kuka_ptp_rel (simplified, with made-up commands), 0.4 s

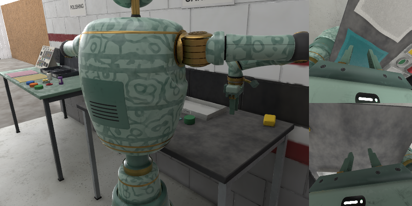R joints 99 71 -115 131 -129 88 127, 334 -301 145, 0 -1 -100, -100 1 0, 44. L joints 79 73 -93 131 -135 95 122, 335 302 141, 1 0 -100, 100 0 1, 44. Torso joints 384. Base. Camera -714 -556 546, 80 51 -33, 53 -85 -4

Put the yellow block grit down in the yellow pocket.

R: PTP_REL {A1 -0.01, A2 0.04, A3 -0.01, A4 -0.02, A5 0.01, A6 -0.03, A7 -0.05}
SET_base({forward 0.0, left 0.0, turn_left 7.83})
